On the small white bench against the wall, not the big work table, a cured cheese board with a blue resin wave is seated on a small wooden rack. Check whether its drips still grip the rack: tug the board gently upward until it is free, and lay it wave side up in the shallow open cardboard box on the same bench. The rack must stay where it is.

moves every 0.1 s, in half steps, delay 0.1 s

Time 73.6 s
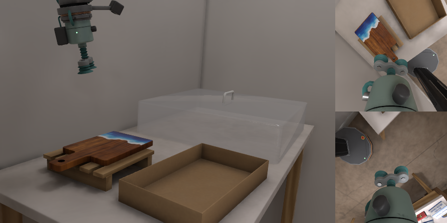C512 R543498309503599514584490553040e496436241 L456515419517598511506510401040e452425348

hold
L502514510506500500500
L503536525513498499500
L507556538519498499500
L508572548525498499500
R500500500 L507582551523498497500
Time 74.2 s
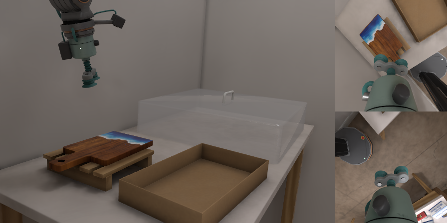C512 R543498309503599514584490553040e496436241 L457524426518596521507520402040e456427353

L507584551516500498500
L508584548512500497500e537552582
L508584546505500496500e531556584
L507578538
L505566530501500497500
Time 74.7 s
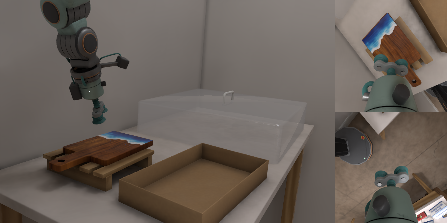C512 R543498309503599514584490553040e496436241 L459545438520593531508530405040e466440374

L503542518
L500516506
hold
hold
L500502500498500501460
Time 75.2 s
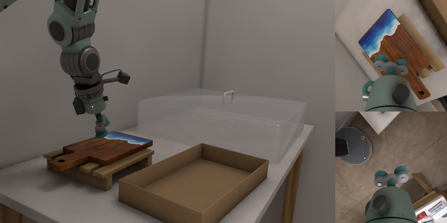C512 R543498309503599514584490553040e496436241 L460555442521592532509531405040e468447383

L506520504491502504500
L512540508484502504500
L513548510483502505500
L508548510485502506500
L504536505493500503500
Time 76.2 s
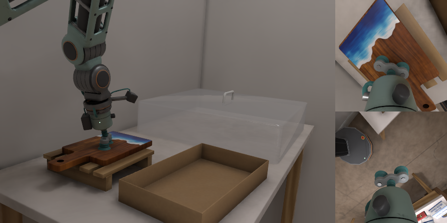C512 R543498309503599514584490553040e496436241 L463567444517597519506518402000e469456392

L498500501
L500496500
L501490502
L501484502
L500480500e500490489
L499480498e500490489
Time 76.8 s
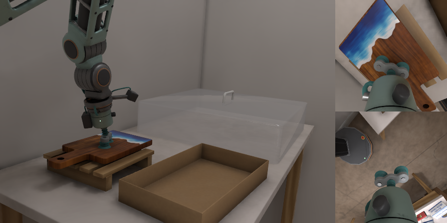C512 R543498309503599514584490553040e496436241 L463566445516597518506517402000e469455391

L500484500503500497500
hold
hold
hold
L520482492503500497500
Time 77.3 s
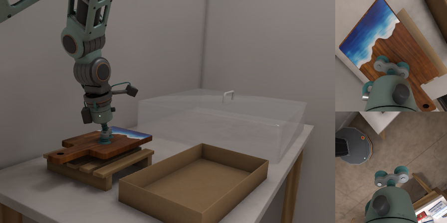C512 R543498309503599514584490553040e496436241 L463563445517597519506518402000e469453390

L545466484
L572462476504502499500
L590468471504504499500
L597478468501504497500e534500444
L600488469501506497500e532506451
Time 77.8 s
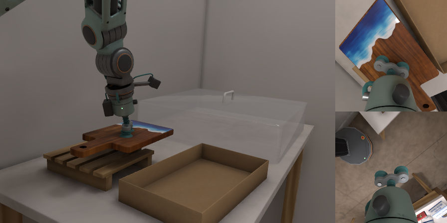C512 R543498309503599514584490553040e496436241 L480556439517597519505519402000e473449379

L600496469501506497500e528510457
L599498467503506497500
L599502467503506497500
L599506467503506497500
L597514468501504497500
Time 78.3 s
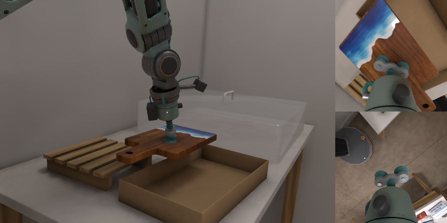C512 R543498309503599514584490553040e496436241 L507556430518597518500518402000e481452367

L593518469501504497500e529534482
L577522476
L557522482
L530512490
hold
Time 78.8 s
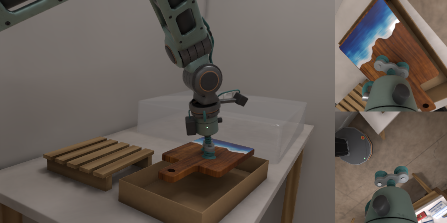C512 R543498309503599514584490553040e496436241 L528562423519597517498518402000e488461363

hold
hold
hold
L500498500
L500512500
L498538501
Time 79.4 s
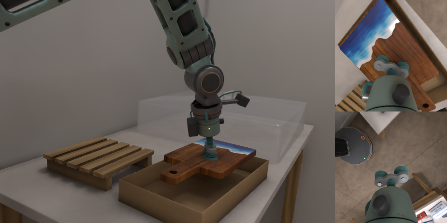C512 R543498309503599514584490553040e496436241 L528562423519597517498518402000e489461363

L498556501
L500560500
L500548500e517538504
L499532498
L499516498
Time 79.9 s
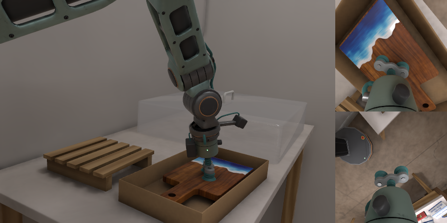C512 R543498309503599514584490553040e496436241 L528575423519597517498518402000e492470366

hold
hold
hold
L497508499500500500530
hold
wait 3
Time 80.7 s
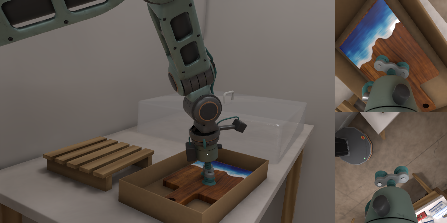C512 R543498309503599514584490553040e496436241 L528577423519597517498518402000e493472366

hold
hold
L500506500
hold
hold
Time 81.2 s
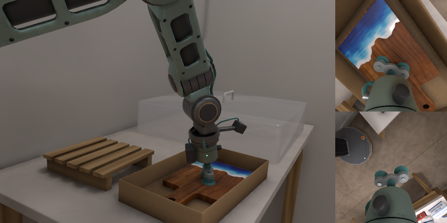C512 R543498309503599514584490553040e496436241 L528577423519597517498518402040e493472366

L497492499
L497472499
L494446496502500499500
L486426491503500497500
L476416484504500494500e476436460
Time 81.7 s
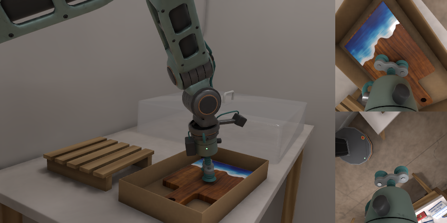C512 R543498309503599514584490553040e496436241 L528571423519596518498519402040e491467365

L467416476505500491500e471434449
L460422471506500489500e465434445
L454428466508500488500e452428455
L453438467507500491500e444430468
L458452471502500495500e452446476
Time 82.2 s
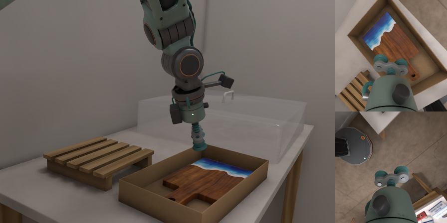C512 R543498309502599514584490553040e496436241 L518550416528593524500525403040e482448352

L471470481e464466486
L488490492500500500500e483484496
hold
L502500499
hold
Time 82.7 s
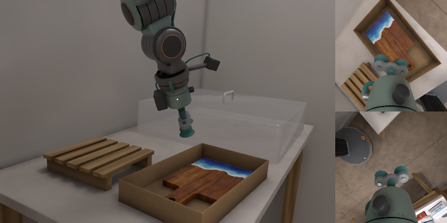C512 R543498309503599514584490553040e496436241 L512543412531592525501526403040e474440349

hold
L500500500
hold
hold
hold
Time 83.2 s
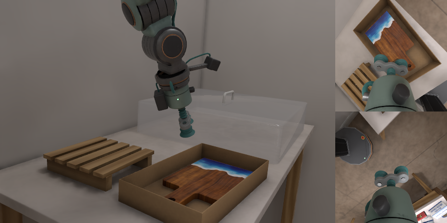C512 R543498309503599514584490553040e496436241 L512543412531592525500526403040e474440349

hold
hold
hold
hold
hold
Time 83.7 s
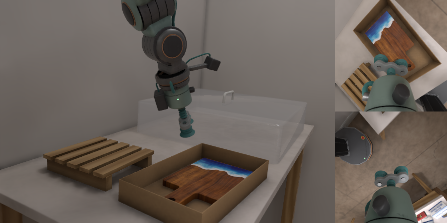C512 R543498309503599514584490553040e496436241 L512543412531592525500526403040e474440349

hold
hold
hold
hold
hold
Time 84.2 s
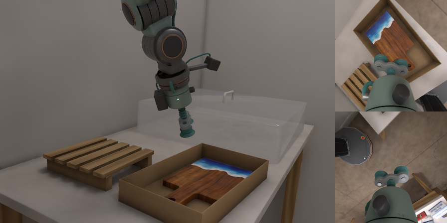C512 R543498309503599514584490553040e496436241 L512543412531592525500526403040e474440349

done
